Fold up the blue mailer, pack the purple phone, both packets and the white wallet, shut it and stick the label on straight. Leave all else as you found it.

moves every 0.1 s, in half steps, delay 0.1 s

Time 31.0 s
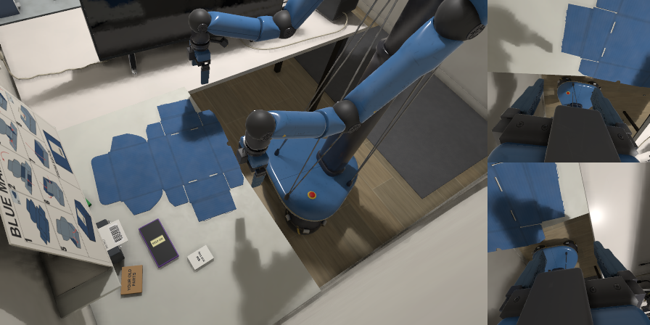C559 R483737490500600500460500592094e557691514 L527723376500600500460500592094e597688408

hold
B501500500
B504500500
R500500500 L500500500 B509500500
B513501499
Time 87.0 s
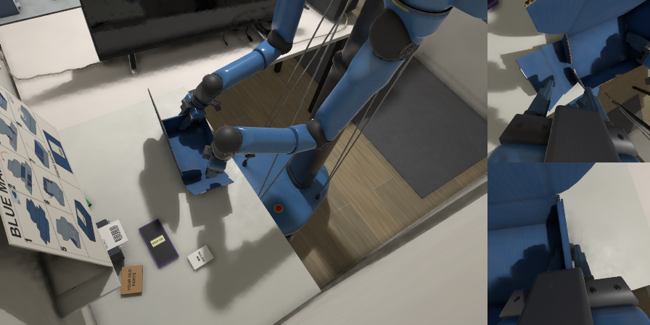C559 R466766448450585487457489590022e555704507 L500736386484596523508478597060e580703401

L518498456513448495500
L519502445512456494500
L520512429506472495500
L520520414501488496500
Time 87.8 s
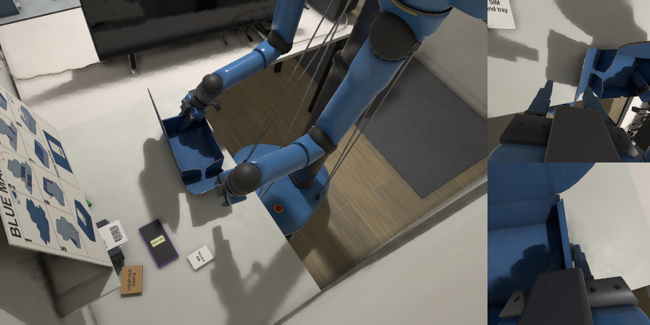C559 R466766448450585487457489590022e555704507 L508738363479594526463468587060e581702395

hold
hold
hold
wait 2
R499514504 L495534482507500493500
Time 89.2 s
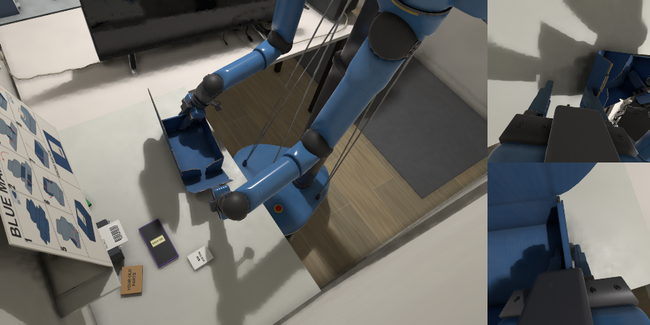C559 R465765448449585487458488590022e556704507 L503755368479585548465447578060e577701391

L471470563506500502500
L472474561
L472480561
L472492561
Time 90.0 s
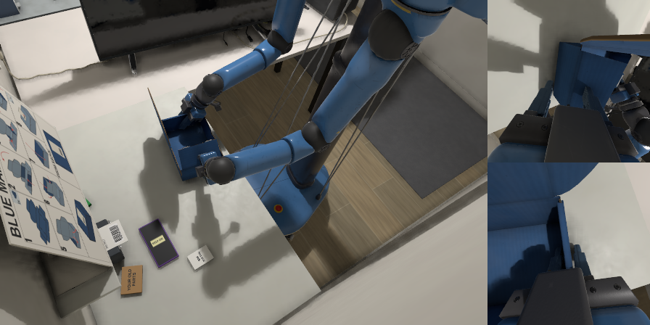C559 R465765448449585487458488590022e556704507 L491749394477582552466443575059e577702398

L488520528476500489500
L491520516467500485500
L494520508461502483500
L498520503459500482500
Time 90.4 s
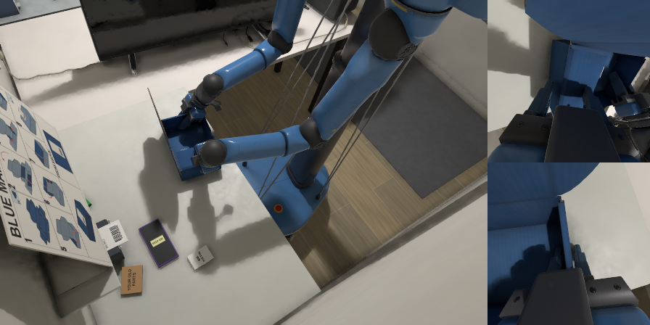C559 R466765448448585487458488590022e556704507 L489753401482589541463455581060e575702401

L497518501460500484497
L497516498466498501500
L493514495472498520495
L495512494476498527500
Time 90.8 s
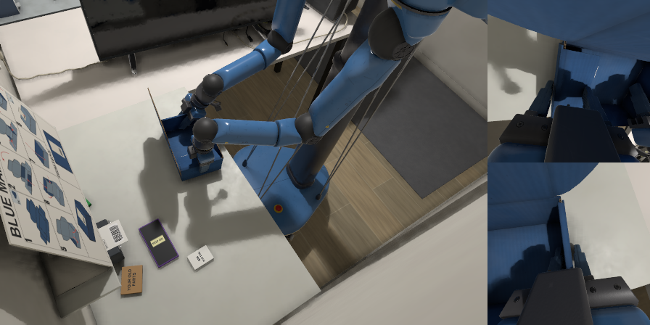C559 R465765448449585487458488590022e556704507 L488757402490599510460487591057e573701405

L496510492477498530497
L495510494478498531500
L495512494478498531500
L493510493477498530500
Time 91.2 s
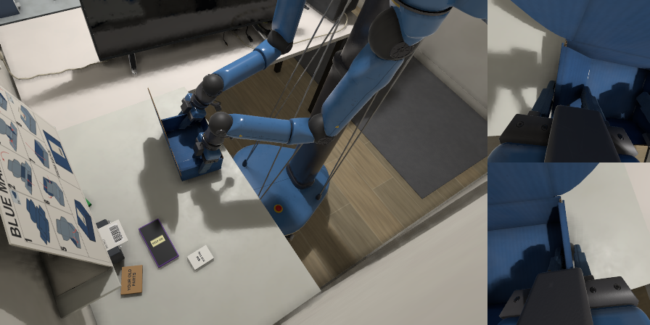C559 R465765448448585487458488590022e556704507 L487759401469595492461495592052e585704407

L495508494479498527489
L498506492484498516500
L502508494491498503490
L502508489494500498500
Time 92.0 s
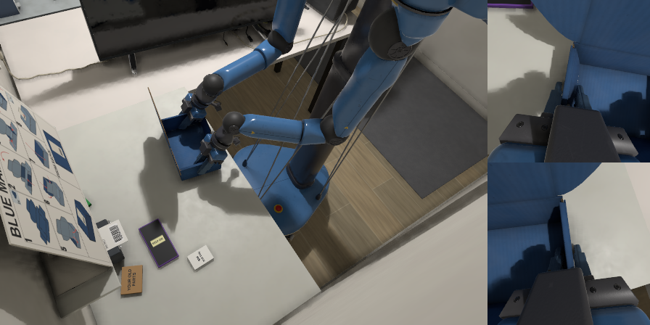C559 R466765448448585487458488590022e556704507 L487760397453584474460506591027e594704407

L506504485490498493490
hold
L503508492493498495500
L501518496495500497496
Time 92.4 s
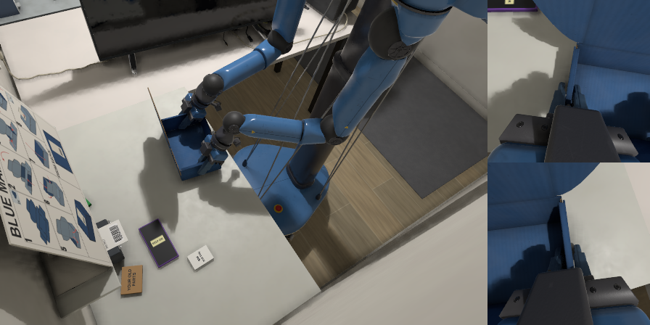C559 R466765448448585487458488590022e556704507 L488760395455584471460510591016e594704408

L501532496
L501544496
R497502498500500500500 L497502498500500500510
R494502498 L497488498498500499505
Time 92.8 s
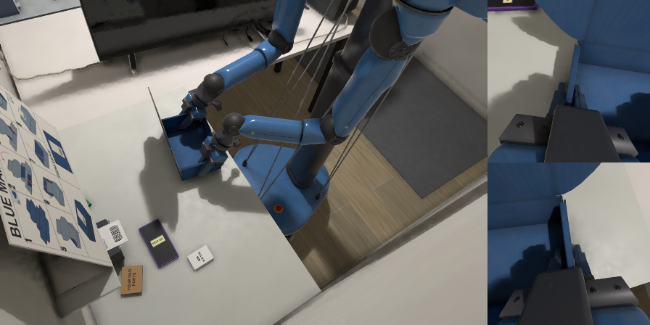C559 R466765448448585487458488590023e556704507 L488763395454584471461511591017e593704407

R494502498 L494494498
hold
hold
R502506504501500503500 L504494498498496499491
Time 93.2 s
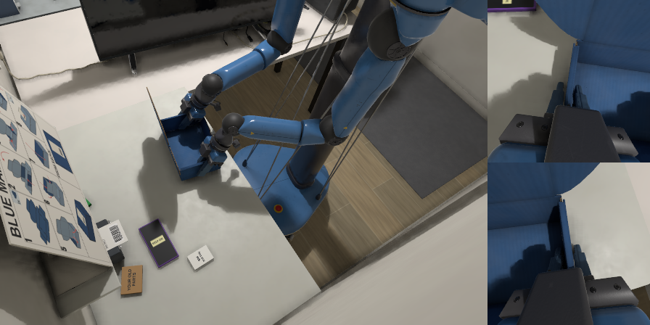C559 R465765448449585487458488590022e556705507 L487762395454584471461511591022e594704407

R504512505499500504500 L508494496497496498500
L507508497
L502524497498498499500
L502532497
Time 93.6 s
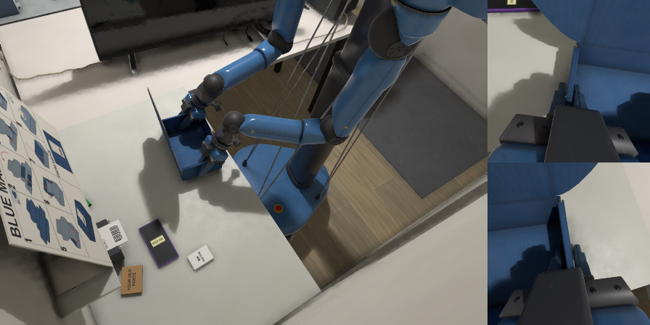C559 R465765448448584487458488590022e556704507 L488761395455584469459512591016e594704408

L502540497498500496510
L502534497496500495505
L502526497
hold
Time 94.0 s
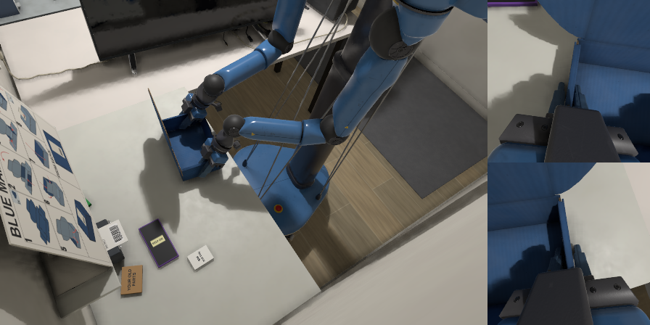C559 R466765448448584487458488590023e556704507 L488764395454584470459511591018e594704408

hold
hold
hold
L499518497
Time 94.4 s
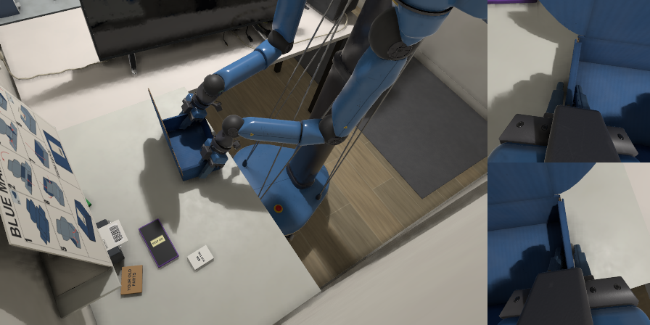C559 R466765448448584487458488590022e556704507 L489765395456585469460512591022e593704408

L499520497
hold
hold
hold
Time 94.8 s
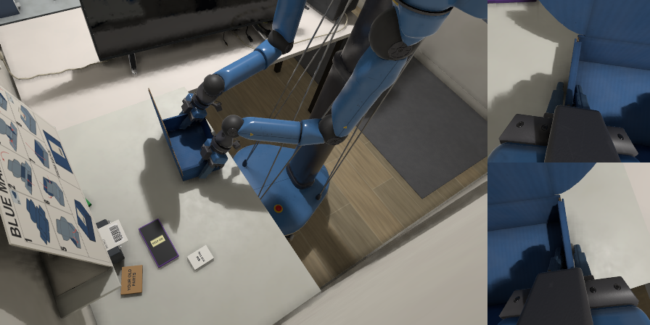C559 R466765448448584487458488590022e556704507 L489766395457585470460512591022e593704408

R494496498486500495512 L496494502509498508512
R490476493477502491500 L495468507520496514500
R490444493482500495500 L495436504514498512500
R498418496 L499416502
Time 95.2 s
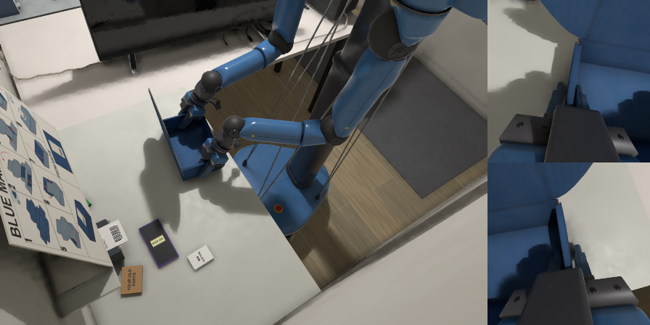C559 R465763447451585481459497591030e556705508 L488763395454585476458503591026e595705407

R502410501 L502412501501500503500
R507416505500498500497 L506418495500502500500
R530444530507488493490 L524444461501516491500
R556474560512476486500 L547474425504530481500
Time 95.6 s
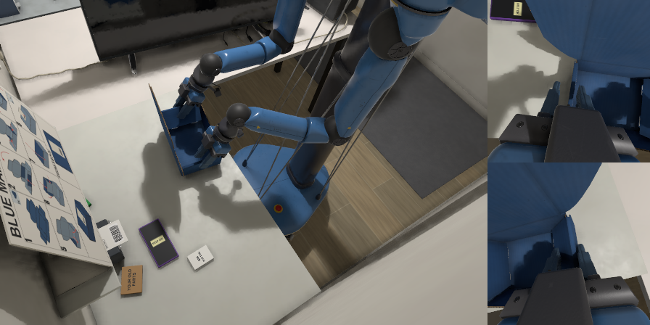C559 R465747447452585478458500591035e557704508 L488746396452585478459500591034e596704407

R568488574514468483500 L560486410503536478500
R572488576515466481500 L563486408501536477500
R573488577515468481509 L565486406501536477500
R572488576515468481500 L562486407504538476500
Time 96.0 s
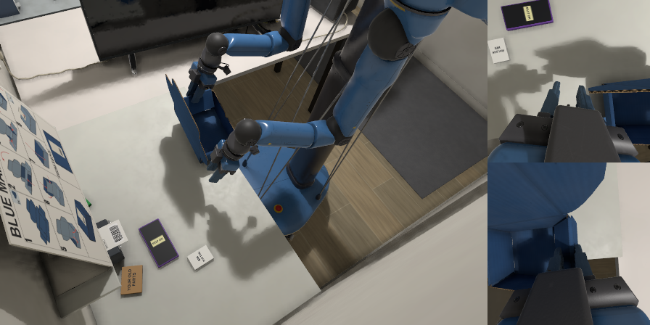C559 R479740462467592477439498579025e566704513 L501739377462592491483503599034e597704407

R567490573515470481500 L560488410504536476500
R561492564514474483500 L554488418502532480500
R541494543510482490500 L535492446500520486500
R518498520506490495500 L517496475498510492500
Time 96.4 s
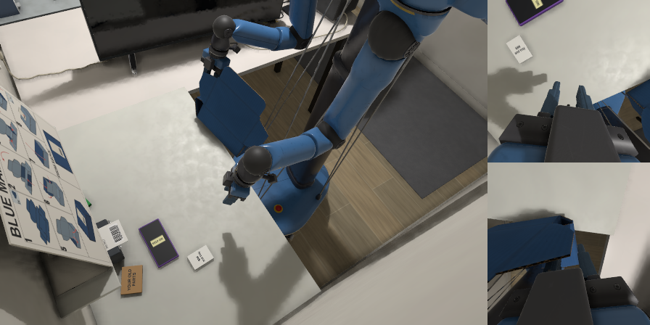C559 R494737478484597481423499563034e576702514 L514736358476597502511501599034e589704402

R506502509 L506500492
hold
hold
hold
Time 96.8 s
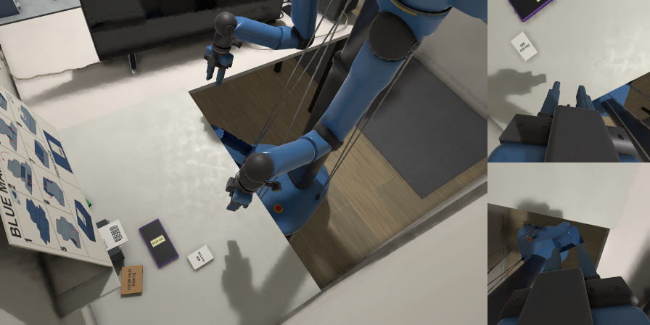C559 R496736480487598483420500560034e577702514 L516736355479598502515501599034e587704400

R501500498
hold
L503498499
hold
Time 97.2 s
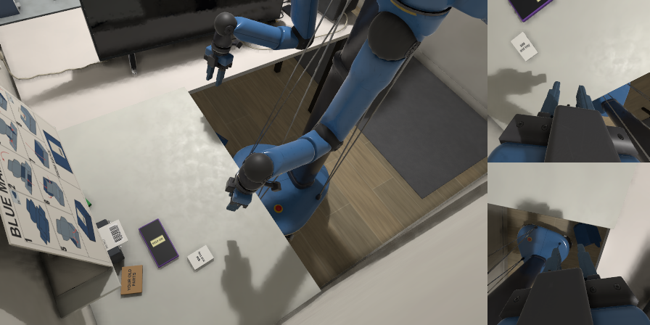C559 R496737480487598483420500560034e576702514 L516736355479598502515501599034e587704400

L503500499
hold
hold
hold
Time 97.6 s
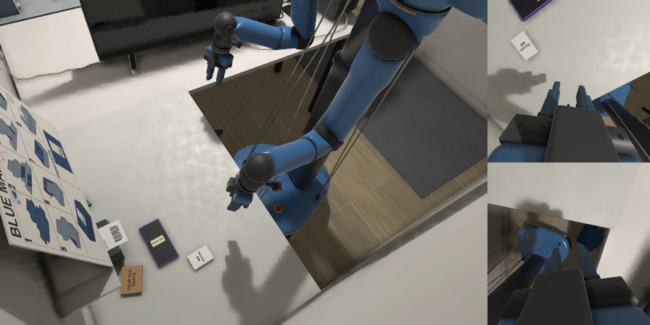C559 R496737480487598483420500560034e576702514 L516736354479598502515501599034e588704400

B502501499
B507503494
B513505488
B520507483
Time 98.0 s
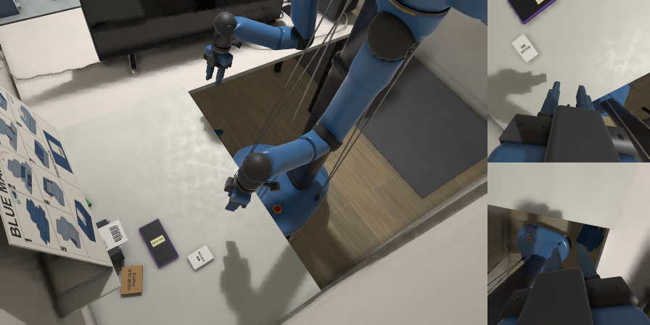C559 R495736480487598483421500561034e576702513 L514735354479598502516501599034e586704399

B527510478
B532512473
B535512469
B537513468
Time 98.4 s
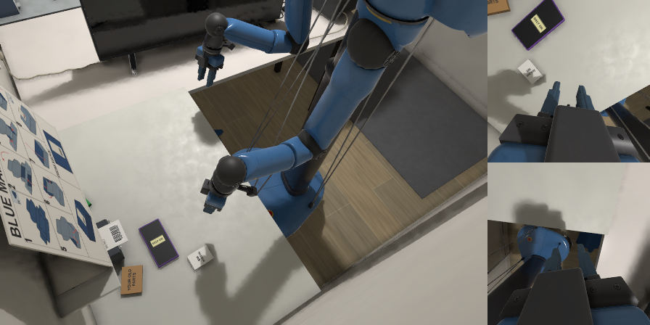C559 R488737479486598484425500566034e570702506 L499735352480598504522501598034e573704392

B538513468
B537513468
B534512469
B530511473
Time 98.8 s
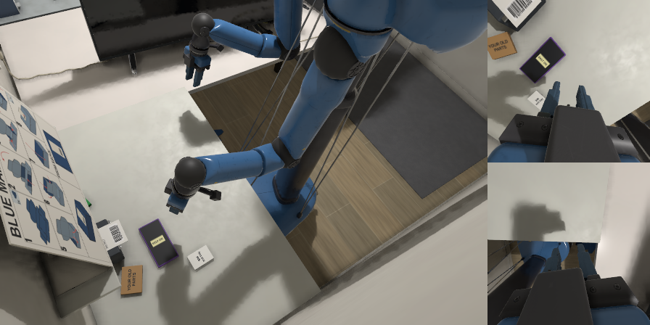C559 R475737478484598486432500574034e561702497 L471736350480598506533501594034e553704383

R502498501 B526509478
B520508483
B513505488
B506502495
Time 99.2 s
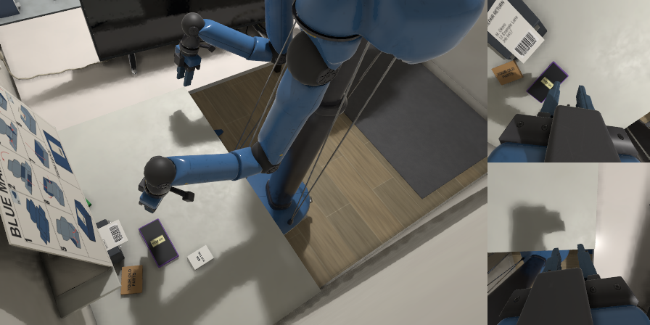C559 R467737478484598487437500578034e554702491 L456736351481598507539501592034e538704378

hold
hold
hold
hold
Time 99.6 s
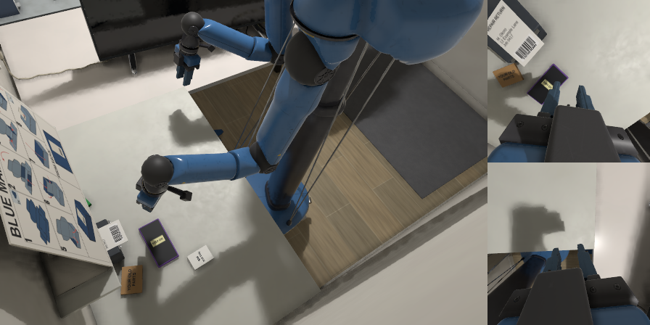C559 R467736478483598487438500578034e553702490 L455735351481598507539501592034e536704378

hold
hold
hold
hold
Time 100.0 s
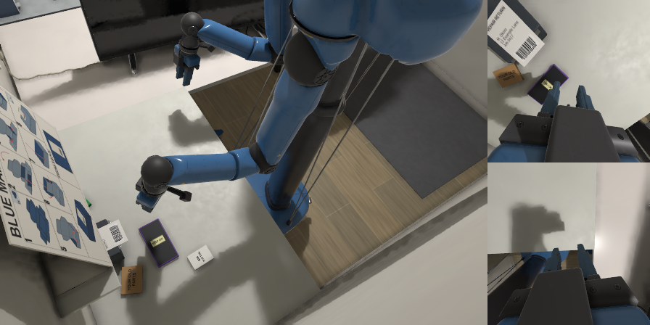C559 R467737478484598487437500578034e553702490 L455736351481598507539501592034e536704378

hold
B497499501
B489497504
B480495507
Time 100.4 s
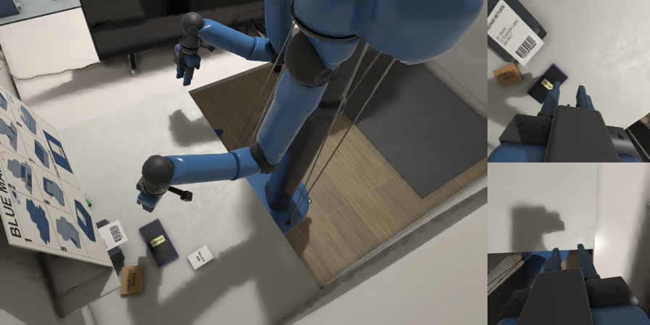C559 R468737478484598487437500578034e554702491 L456736351481598507539501592034e536704378

B471493510
B463491513
B456488516
B450486518
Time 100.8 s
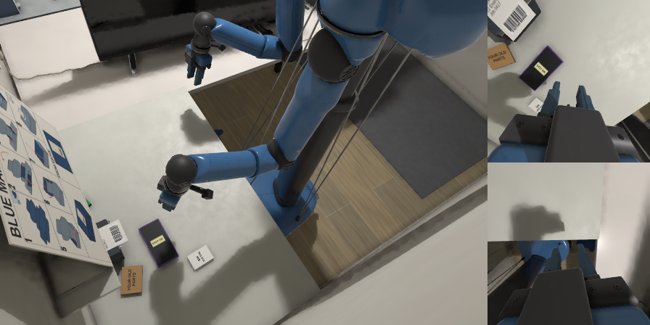C559 R480737480484598487435500576034e563702495 L472736353481598507536501593034e549704382

B445485520
B440484522
B437483523
B435483523
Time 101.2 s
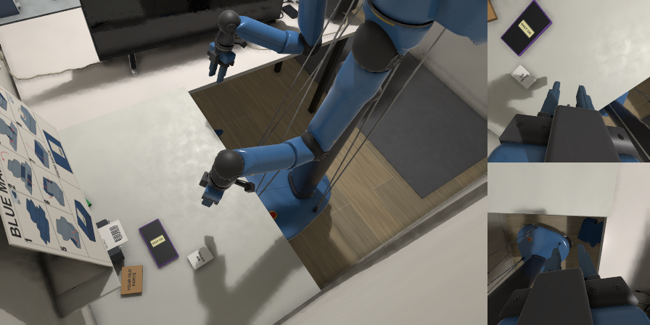C559 R501737486485598486430500571034e583702505 L502736358480598505530501595034e576704391

B434482524
B435482524
B437483523
B440484521
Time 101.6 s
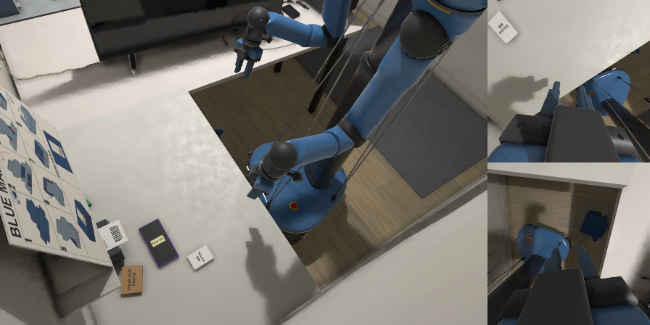C559 R526736494486598484425500566034e605702519 L536735367480598504523501597034e607704405

B445485520
B450487518
B456489516
B462490513
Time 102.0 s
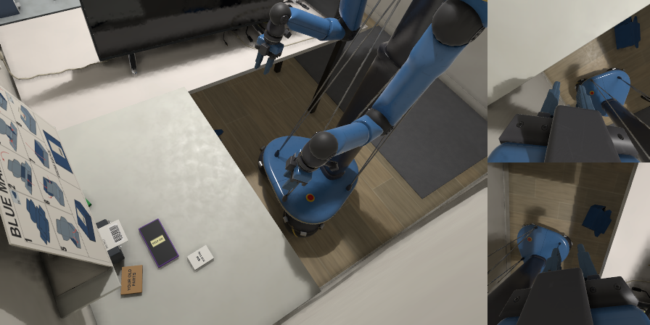C559 R545736502487598484421500562034e624702532 L563735375479598503517501599034e632704418

B471492511
B480495508
B488497504
hold
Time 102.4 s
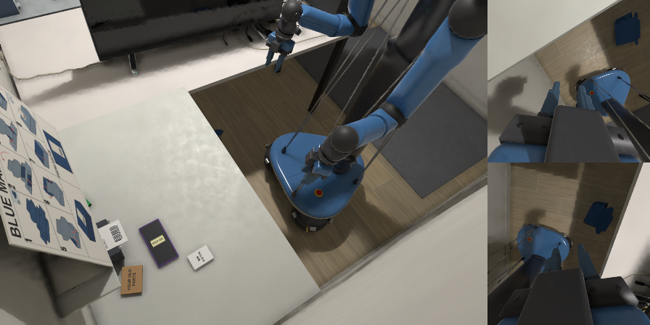C559 R554736506487598483419500559034e633702540 L575735380479598502514501599034e646704426

hold
hold
hold
hold
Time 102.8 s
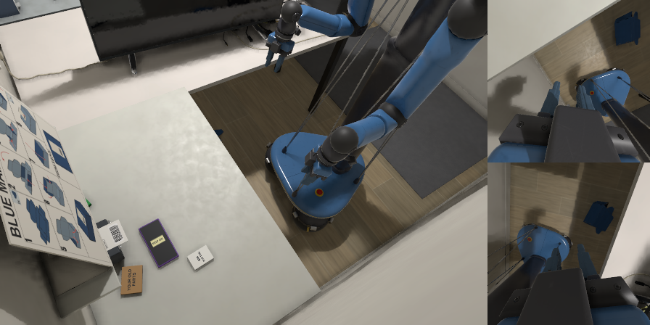C559 R554737506487598483419500559034e634702540 L575736380479598502514501599034e647704427

hold
hold
hold
hold
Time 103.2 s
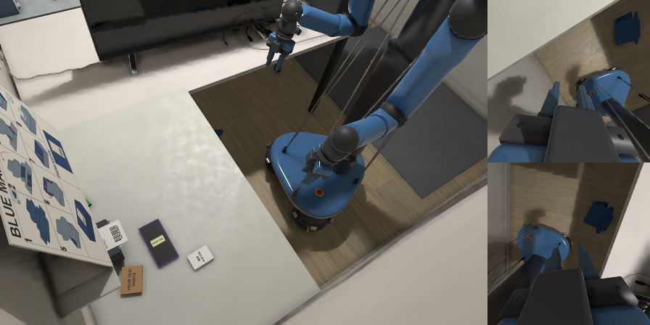C559 R554736506487598483419500559034e634702540 L576735380479598502514501599034e647704427

hold
R500504500 L500504500
R502510501e500512500 L502510501e500512500
R502518501e500522500 L502518501e500522500
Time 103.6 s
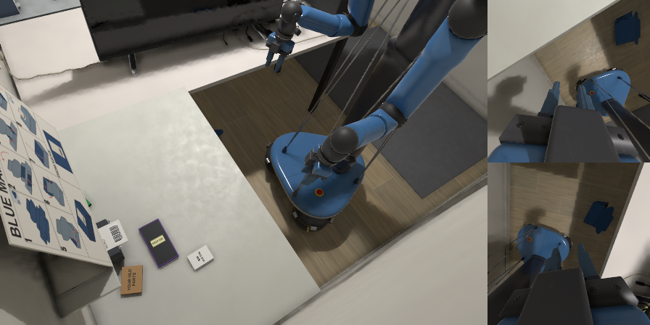C559 R554737506487598483419500559034e634702540 L576736380479598502514501599034e647704427

R500524500e500528500 L500524500e498526499
R498528499e500530500 L498528499e498530499
R500536500e500536500 L498534499e500536500
R500542500e500540500 L500540500e500540500
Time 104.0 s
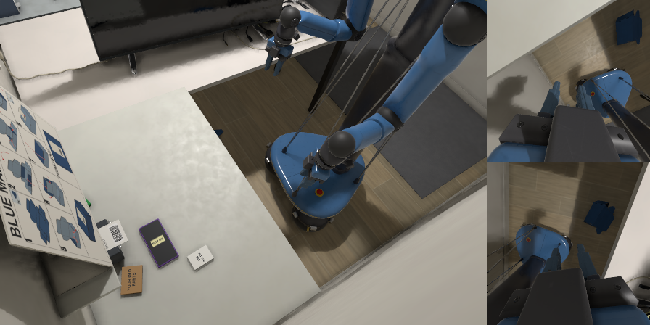C559 R554743506487598483419500559034e634707540 L576742380479598502514501599034e647709427

R500546500e502540501 L502546501e502542501
R500550500e502540501 L502552501e503542502
R502548501e502540501 L500548500e502542501
R500540500e500542500 L500542500e500542500
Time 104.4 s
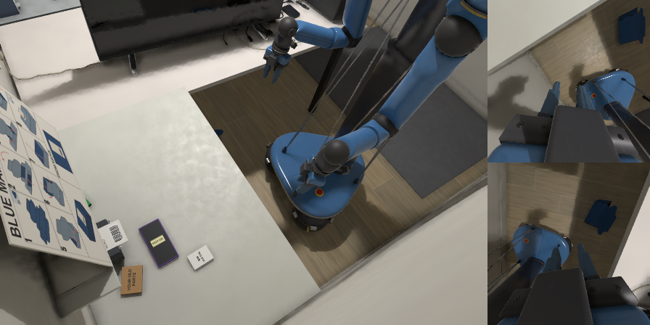C559 R554754506487598483419500559034e635716540 L576753380479598502514501599034e647718427

R500540500e500540500 L500540500e500540500
R500538500e500540500 L500538500e500540500
R500538500e500540500 L500538500e500540500
R500538500e500540500 L500538500e500540500
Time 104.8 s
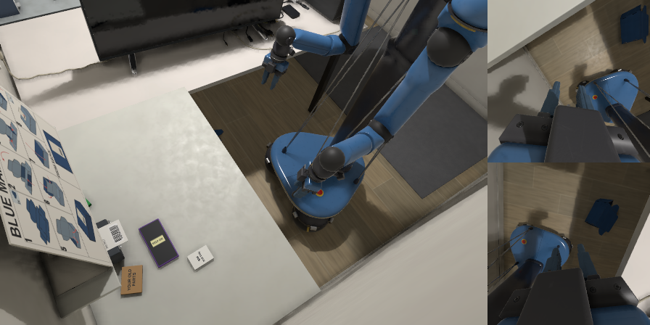C559 R554763506487598483419500559034e635725540 L576762380479598502514501599034e647727427

R500538500e500540500 L500538500e500540500
R500540500e500540500 L500540500e500540500
R500538500e500540500 L500538500e500540500
R500540500e500540500 L500540500e500540500
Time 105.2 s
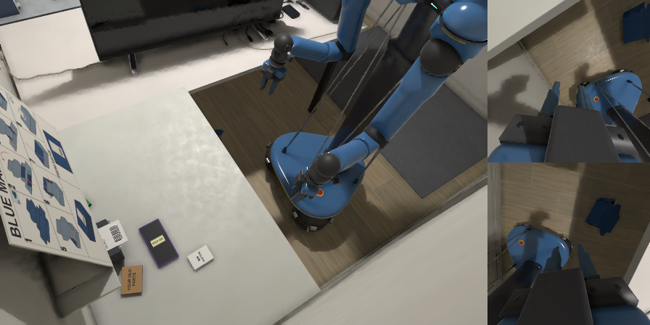C559 R554772506487598483419500559034e635734540 L576771380479598502514501599034e647736427

R500540500e500540500 L500540500e500540500
R500538500e500540500 L500538500e500540500
R500538500e500540500 L500538500e500540500
R500538500e500540500 L500538500e500540500
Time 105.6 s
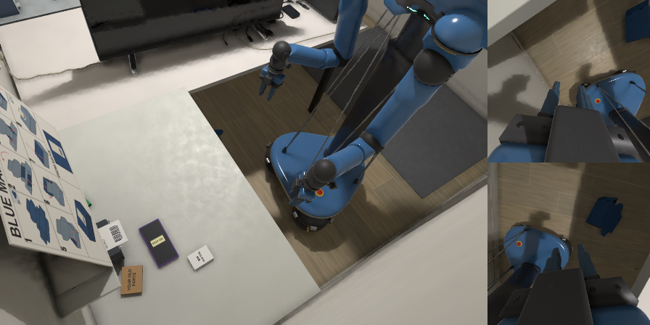C559 R554781506487598483419500559034e635743540 L576780380479598502514501599034e647745427

R502538501e500540500 L500538500e500540500
R502542501e502540501 L500542500e500540500
R500542500e500540500 L500542500e500540500
R500540500e500540500 L502540501e500540500
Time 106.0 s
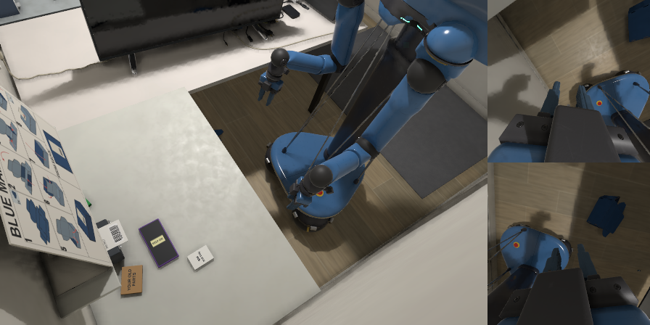C559 R554790506487598483419500559034e635752540 L576789380479598502514501599034e647754427

R500538500e500540500 L502536501e500540500
R500536500e500540500 L500536500e500540500
R500540500e500540500 L500540500e500540500
R500540500e500540500 L500540500e500540500
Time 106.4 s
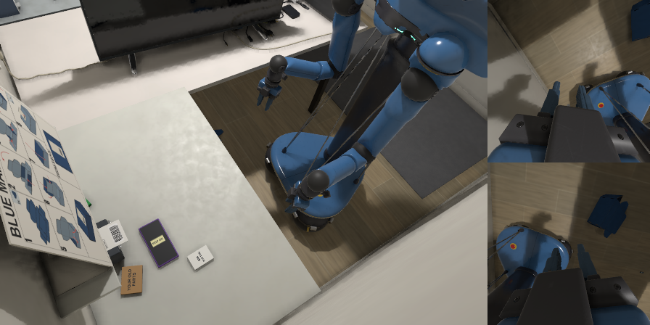C559 R554798506487598483419500559034e635761540 L576797380479598502514501599034e647763427

R500538500e500540500 L500538500e500540500
R500538500e500540500 L500538500e500540500
R500540500e500540500 L500542500e500540500
R500542500e500540500 L500542500e500540500
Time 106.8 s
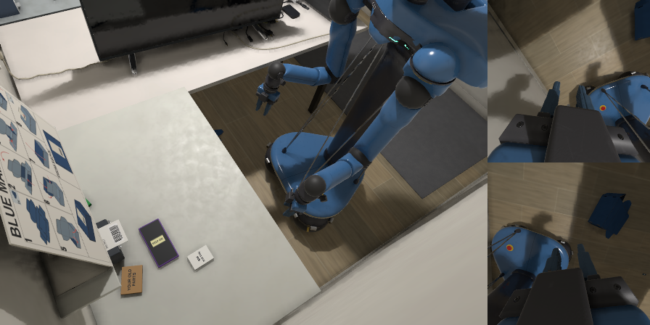C559 R554807506487598483419500559034e635770540 L576806380479598502514501599034e647772427

R500540500e500540500 L500540500e500540500
R500538500e500540500 L500538500e500540500
R500536500e500540500 L500536500e500540500
R500538500e500540500 L500538500e500540500
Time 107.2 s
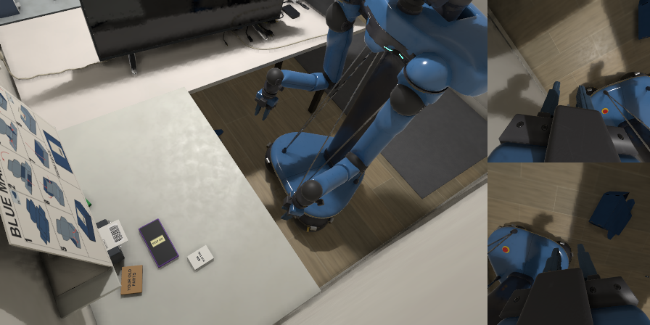C559 R554816506487598483419500559034e635779540 L576815380479598502514501599034e647781427

R500540500e500540500 L500540500e500540500
R500542500e500540500 L500540500e500540500
R500540500e500540500 L500540500e500540500
R500538500e500540500 L500538500e500540500
